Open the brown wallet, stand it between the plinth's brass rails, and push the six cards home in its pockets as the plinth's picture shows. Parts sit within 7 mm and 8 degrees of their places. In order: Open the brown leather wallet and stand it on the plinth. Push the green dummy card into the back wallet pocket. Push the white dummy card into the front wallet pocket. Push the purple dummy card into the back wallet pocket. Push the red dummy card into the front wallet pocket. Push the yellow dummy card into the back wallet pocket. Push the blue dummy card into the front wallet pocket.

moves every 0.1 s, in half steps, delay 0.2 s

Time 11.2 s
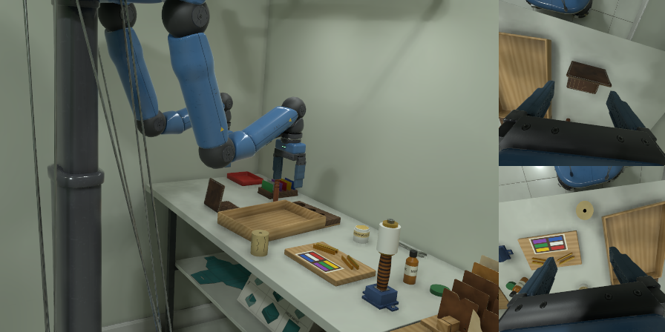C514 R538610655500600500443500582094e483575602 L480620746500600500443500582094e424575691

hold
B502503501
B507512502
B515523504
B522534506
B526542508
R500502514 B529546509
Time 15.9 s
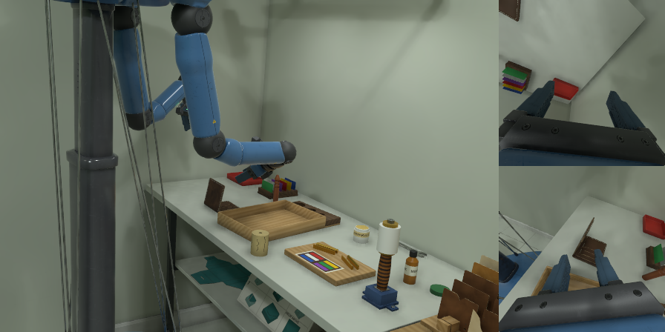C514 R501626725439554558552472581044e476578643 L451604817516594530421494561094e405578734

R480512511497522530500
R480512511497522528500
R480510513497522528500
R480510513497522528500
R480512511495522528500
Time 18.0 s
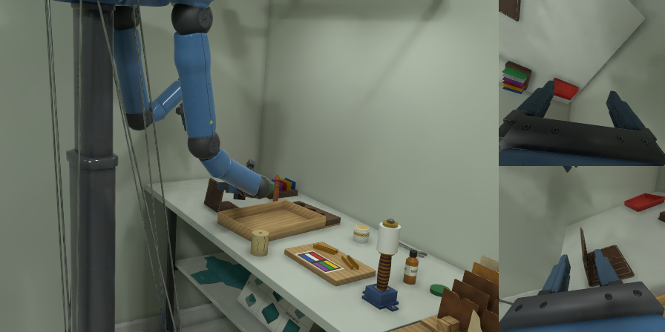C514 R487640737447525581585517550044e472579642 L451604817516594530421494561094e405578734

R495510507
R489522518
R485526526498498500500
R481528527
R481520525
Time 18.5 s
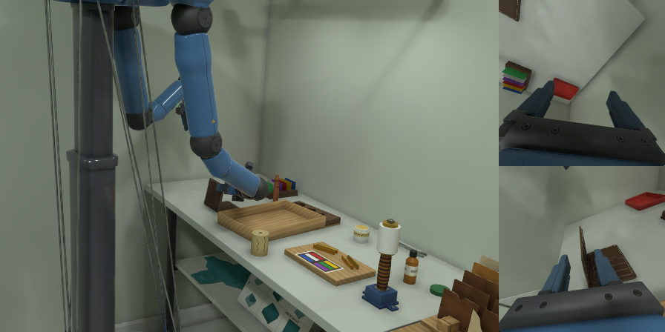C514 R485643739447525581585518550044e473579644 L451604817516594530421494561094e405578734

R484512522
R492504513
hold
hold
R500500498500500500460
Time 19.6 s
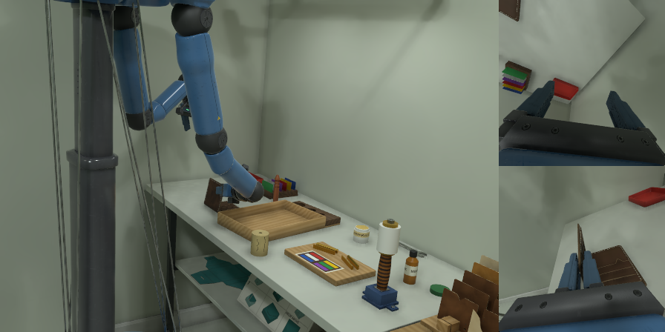C514 R481646745447526580585518550008e476577651 L451604817516594530421494561094e405578734

hold
hold
hold
R495500495506500491500
R487498492514500480500
R482498489517500472500
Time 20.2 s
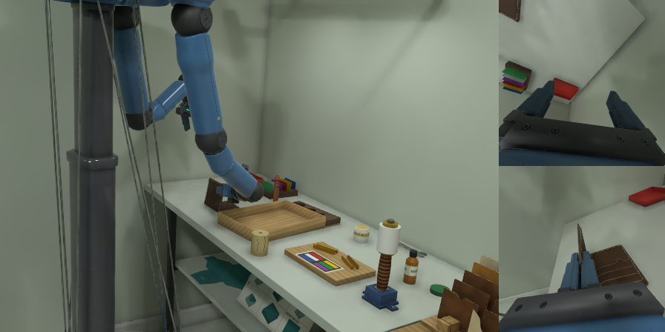C514 R481646744447526581585515550007e475577650 L451604817516594530421494561094e405578734

R480496488517500470500
R480496488516500468500
R477496490514498468500
R479496494510498467500
R480496497508496465500
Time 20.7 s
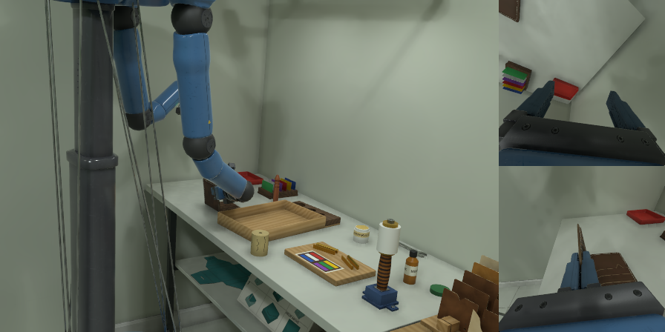C514 R476646742455528585584482551007e467580640 L451604817516594530421494561094e405578734

R483496495508494465500
R483496495508494467500
R486494498503492468500
R488492500499488467500
R489488502493486468500
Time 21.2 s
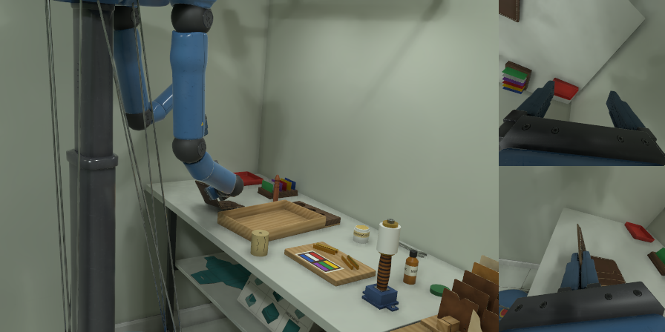C514 R471645740461536585573455552007e462581633 L451604817516594530421494561094e405578734

R493486505489486470500
R497482508488484474500
R497482508486482475500
R498480510482480477500
R502480513479480478500
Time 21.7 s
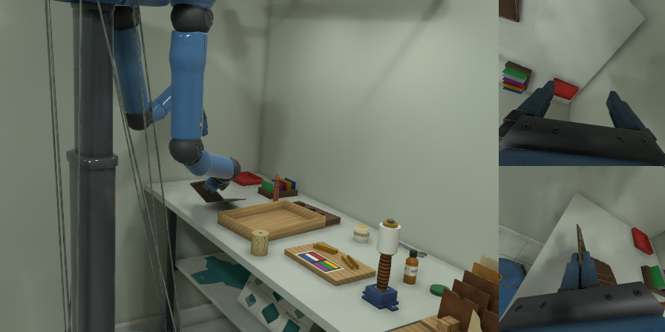C514 R469641742462553575549443565007e460581630 L451604817516594530421494561094e405578734

R504480515477482480500
R501480516474484483500
R501480516474482483500
R501482516474482483500
R499482516474482483500
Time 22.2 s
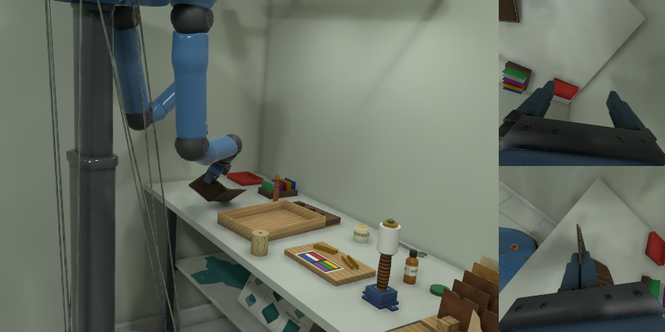C514 R469636746463577552523454586007e464580641 L451604817516594530421494561094e405578734

R498484514475482481500
R496486513475482481500
R494484513477480482500
R494480513479480480500
R494476511479480478500
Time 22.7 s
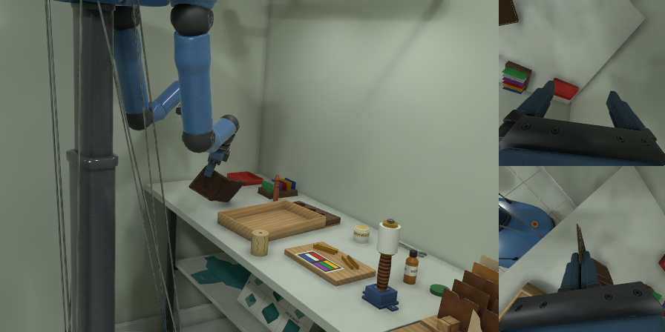C514 R469632750470591528503472596007e467577654 L451604817516594530421494561094e405578734

R490472509479480478500
R489468506481482479500
R491470505485484481500
R493474505489486484500
R496484501491492490500
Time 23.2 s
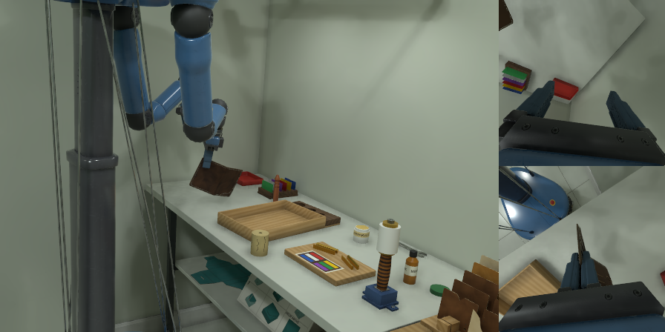C514 R466624752488599504480494598007e465571671 L451604817516594530421494561094e405578734

R498494500
hold
hold
hold
hold
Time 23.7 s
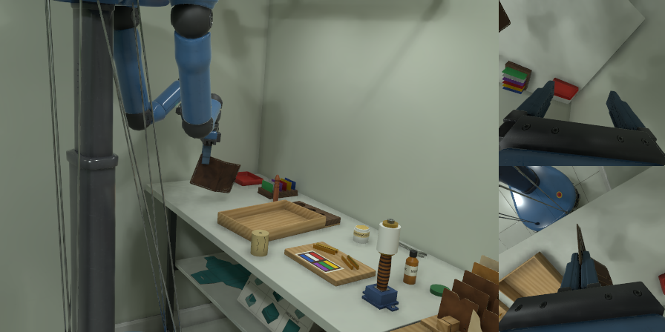C514 R466622753492600500476498597007e464570673 L451604817516594530421494561094e405578734

R498500500
hold
hold
hold
R540488482505488497500
R579478465509478493500
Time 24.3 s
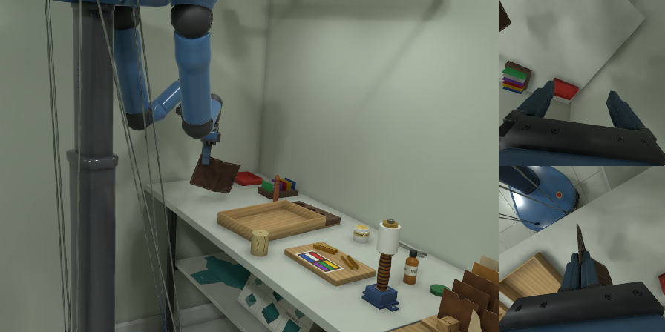C514 R466622753492600500476498597007e464570673 L451604817516594530421494561094e405578734

R593478455511474496500
R594482451509472495500
R590488446509474493500
R585492442509474495500
R584494437509474497500
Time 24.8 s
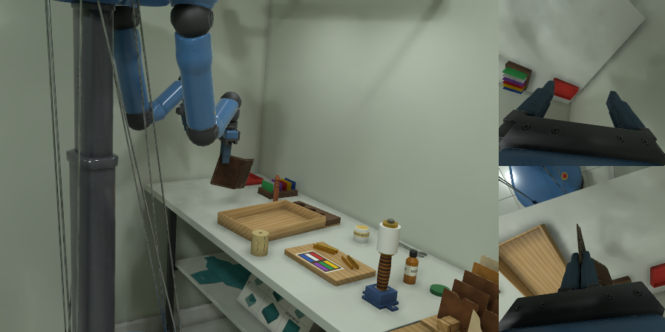C514 R487618742495600507456491589007e469574664 L451604817516594530421494561094e405578734

R582494435507476497500
R581496433507478497500
R579498432507478497500
R579498430507476497500
R577498430504476499500
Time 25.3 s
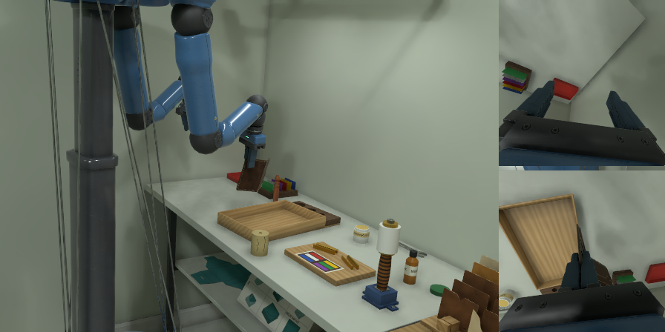C514 R511616725495599514436486576007e472577651 L451604817516594530421494561094e405578734

R577498430504478499500
R577498428502478498500
R575498428502476500500
R575496428502476500500
R576498426500476500500
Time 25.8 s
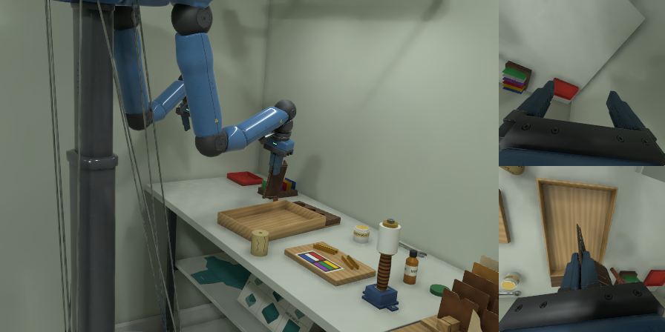C514 R532616705492598517421483559007e477578645 L451604817516594530421494561094e405578734

R574498423498476500500
R574496423498476498500
R572496423498476498500
R572498421496474499500
R573498419496474499500
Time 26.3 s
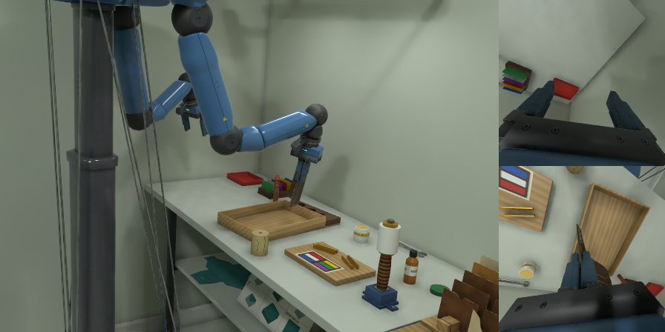C514 R553616684487598515410482539007e488575644 L451604817516594530421494561094e405578734

R571496419496474497500
R569496418494472497500
R567498416493470495500
R563498415493468495500
R557502418493470495500
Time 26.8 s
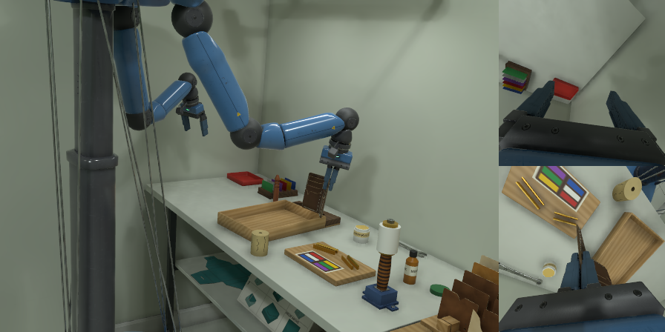C514 R573615662485599507402484515007e503569641 L451604817516594530421494561094e405578734

R548504421493470495500
R537508425493472493500
R528510430493474493500
R520510443495478495500
R515506458497484495500
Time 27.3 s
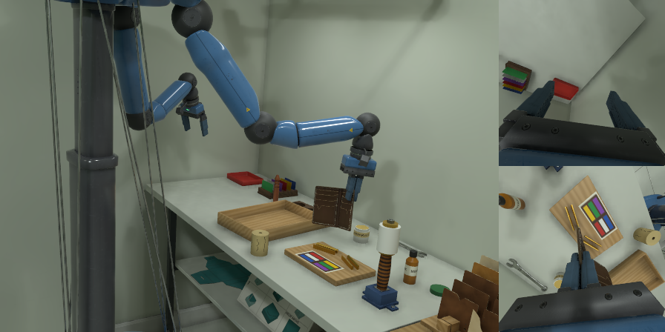C514 R587617640490599497401490488007e513564636 L451604817516594530421494561094e405578734

R508504479498492498500
R501500494
hold
R500498502500500500500
hold
hold
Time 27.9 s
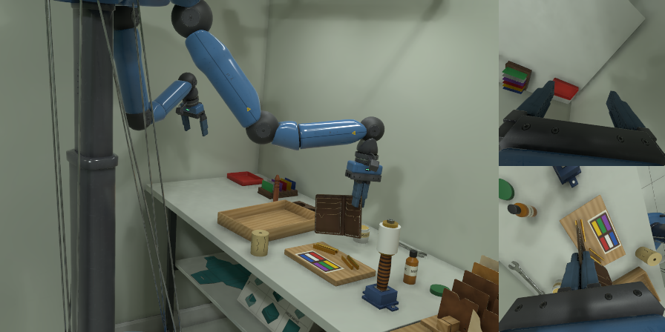C514 R590618632493600494403492478007e514563633 L451604817516594530421494561094e405578734

hold
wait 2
R502512502500498500500
R504524503498496500500
R502528500498496500500
R500528498500496498500
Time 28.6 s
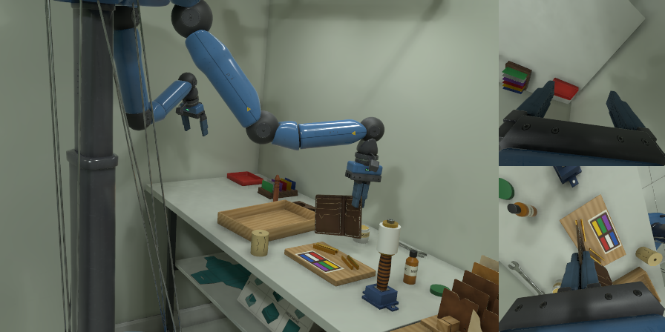C514 R590619632493600494403491477007e514563633 L451604817516594530421494561094e405578734

R499526496502498498500
R495524493505500497500
R493520491509500495500
R492516488511500494500
R489514482516500491500
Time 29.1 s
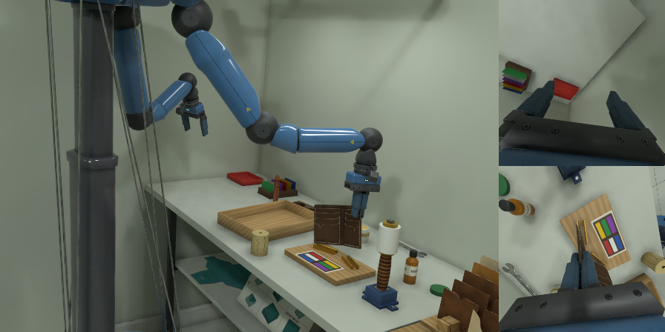C514 R590627631495600494403493475007e513564633 L451604817516594530421494561094e405578734

R485512479518502489500
R485512479517510493500
R489512482515514496500
R498516486512510502500
R506518489511504508500
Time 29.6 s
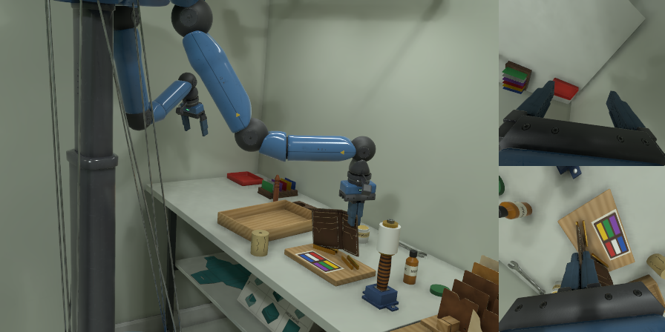C514 R587632627502600509403504478007e506568628 L451604817516594530421494561094e405578734

R510518491510500510500
R510518491509500510500
R507514493507500507500
R503510492505500507500
R503510494505500505500
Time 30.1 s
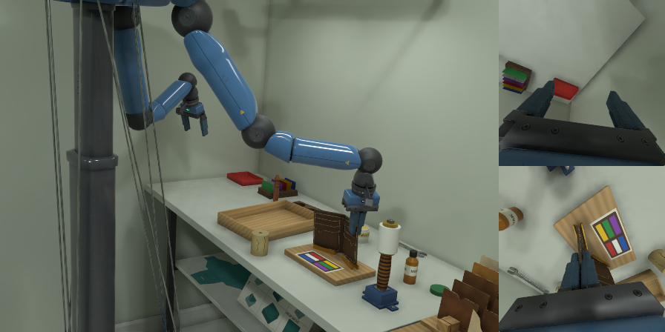C514 R588637624497598519402500483007e512564624 L451604817516594530421494561094e405578734

R505508497503500505500
R502504498
hold
hold
hold
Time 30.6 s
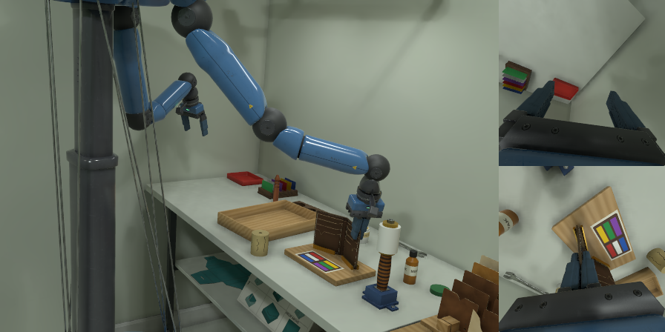C514 R589639623492597522402496483007e519559622 L451604817516594530421494561094e405578734

R498500500500500500531
hold
R500500500
hold
hold
hold
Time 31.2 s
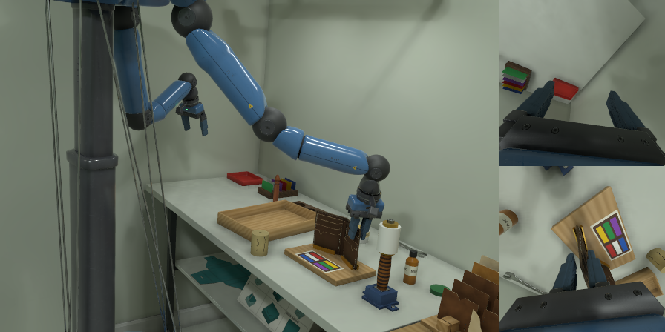C514 R589640623492597522402496483030e519559622 L451604817516594530421494561094e405578734

hold
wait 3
R500482498
R501454492
R502430488
R504418489
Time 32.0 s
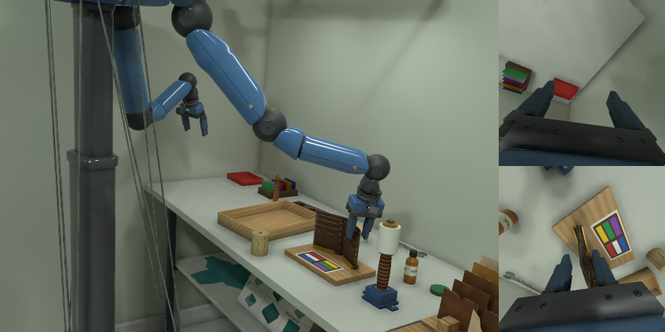C514 R590638622492597522402496483038e518559622 L451604817516594530421494561094e405578734

R504420490
R501434492
R501456494
R500480498
R500496500502500500500
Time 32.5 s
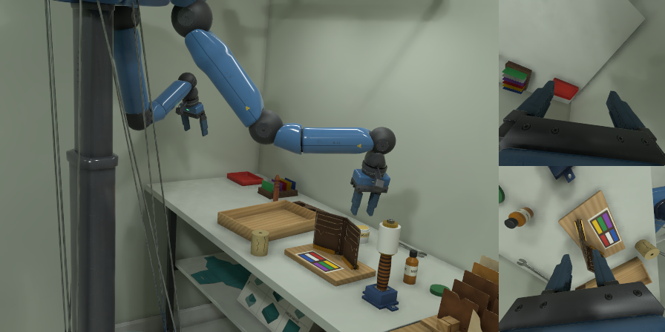C514 R590618620492597522402496483038e516561621 L451604817516594530421494561094e405578734

hold
hold
B500501498
B500501493
B500502486
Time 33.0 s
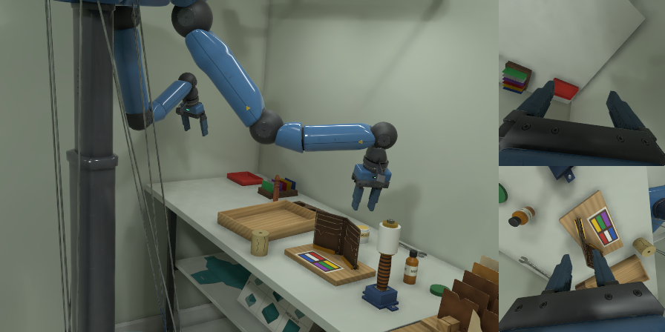C514 R590616619492597523402496483038e517560621 L451604817516594530421494561094e405578734

B499503478
B498505470
B498506463
B499507456
B499508450
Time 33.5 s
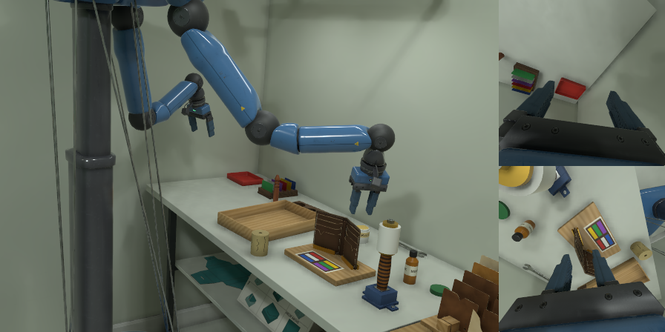C514 R585616606494597524401496491038e510560612 L462604814519594528427494568094e410578736

B498508444
B497509438
B498510433
B498511430
B498511426
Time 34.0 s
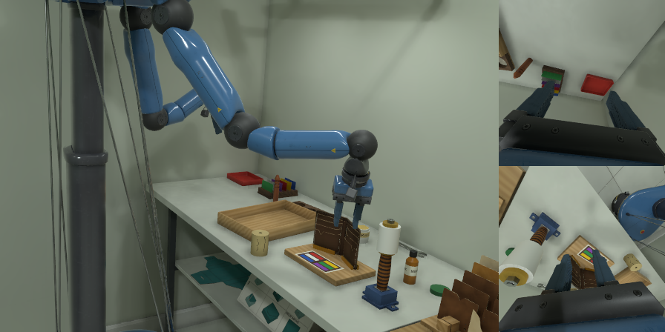C514 R569616578498597524401496510038e498560598 L486605805524594524440494580094e420578738

B497512423
L500500500500500498500 B497512421
B497512419
B498512419
B498513419
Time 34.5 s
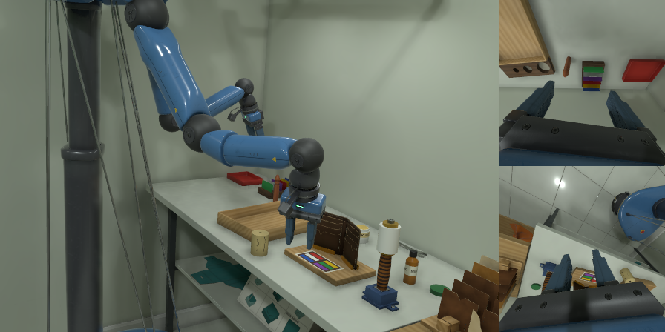C514 R533616541505597524407496538038e471560581 L520604782530594517466494594094e436578737

B497512420
B497512421
B498512423
B498512426
B497510429
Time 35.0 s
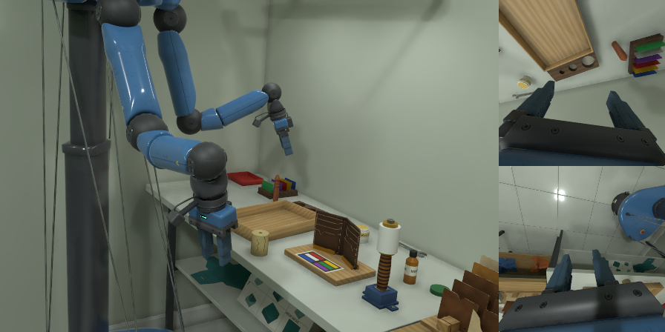C514 R480616512513597521426496567038e432560571 L549604744534594505499494600094e456578728

B497509434
B498509439
B498509444
B498508450
L502500502 B499507457
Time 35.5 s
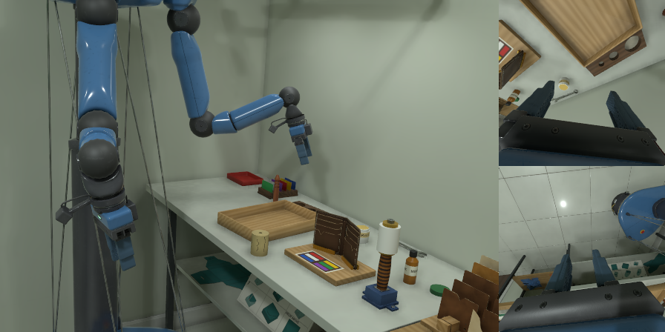C514 R439616504518597517443496582038e410560571 L560604713535594497523494597094e466578721

B499506464
B499504470
B499503478
B499502485
hold
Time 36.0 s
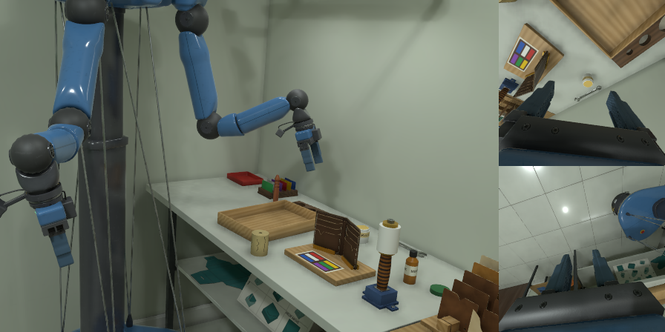C514 R412616504520597514457496590038e393560575 L564604691534594492538494592094e472578714

hold
hold
hold
hold
hold
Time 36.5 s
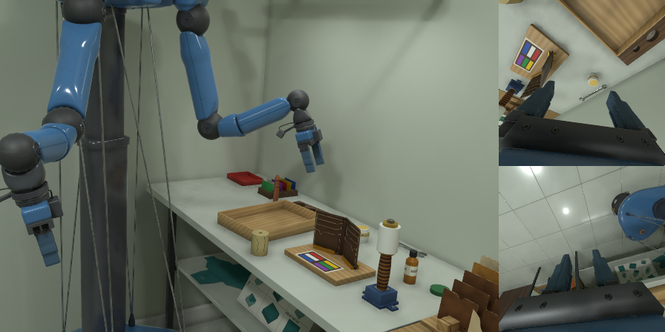C514 R407616504520597514459496591038e390560576 L564604687534594491540494591094e473578712

hold
R500504500 L500504500
R500518500e500518500 L500518500e500518500
R500534500e500536500 L500534500e500536500
R500546502e500544500 L500546500e498544500
